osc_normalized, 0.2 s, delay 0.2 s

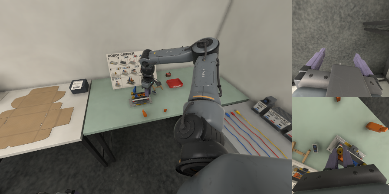R 218 -693 893, 0 0 -100, 39 92 0, 19. L 487 -49 775, 0 0 -100, 0 -100 0, 94. Base. Head -84 44. Camera 169 -82 1447, 8 -72 -69, -99 -10 0

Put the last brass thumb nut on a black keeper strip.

[-0.004, -0.002, -0.001, 0.000, 0.000, -0.672, 1.00, 0.000, 0.000, 0.000, 0.000, 0.000, 0.000, -1.00, 0.000, 0.000, 0.000, 0.000, 0.000]
